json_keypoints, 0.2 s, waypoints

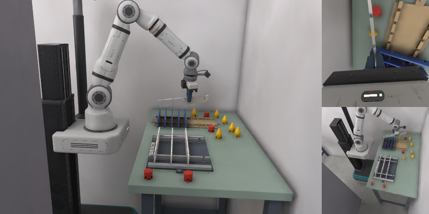R 490 173 110, -1 31 -95, 27 -91 -30, 4. Camera 423 -1237 458, -6 96 -27, 100 6 2
{"arm": {"points": [490.8, 135.2, 224.4, 486.7, 183.8, 114.1, 493.3, 161.4, 106.7]}}

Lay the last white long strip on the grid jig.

{"arm": {"points": [496.5, 75.4, 230.6, 491.6, 113.7, 116.5, 501.5, 96.9, 112.2]}}
